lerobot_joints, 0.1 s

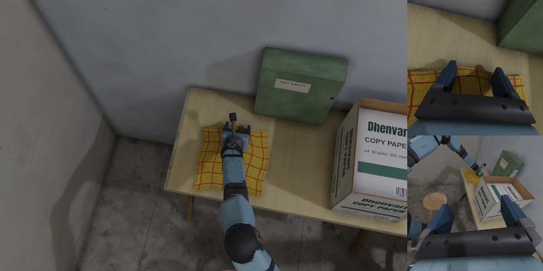R joints 72 18 -24 133 -105 82 4, 384 -53 409, 33 91 -26, 89 -21 41, 94. L joints -62 140 7 66 -125 -10 85, 793 636 25, 79 0 -62, 0 -100 0, 70. Torso joints 86. Camera 205 585 1459, 35 11 -93, 20 -98 -4
{"right_j1.pos": 72.0, "right_j2.pos": 18.0, "right_j3.pos": -23.9, "right_j4.pos": 132.9, "right_j5.pos": -104.7, "right_j6.pos": 82.5, "right_j7.pos": 3.7, "right_grip.pos": 100, "left_j1.pos": -61.6, "left_j2.pos": 139.6, "left_j3.pos": 7.2, "left_j4.pos": 66.4, "left_j5.pos": -124.6, "left_j6.pos": -9.9, "left_j7.pos": 85.1, "left_grip.pos": 74, "t1.pos": 85.7}

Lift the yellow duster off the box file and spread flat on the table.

{"right_j1.pos": 72.0, "right_j2.pos": 18.0, "right_j3.pos": -24.0, "right_j4.pos": 132.8, "right_j5.pos": -104.7, "right_j6.pos": 82.4, "right_j7.pos": 3.6, "right_grip.pos": 100, "left_j1.pos": -62.5, "left_j2.pos": 140.1, "left_j3.pos": 7.3, "left_j4.pos": 65.4, "left_j5.pos": -124.3, "left_j6.pos": -10.4, "left_j7.pos": 85.4, "left_grip.pos": 74, "t1.pos": 85.5}
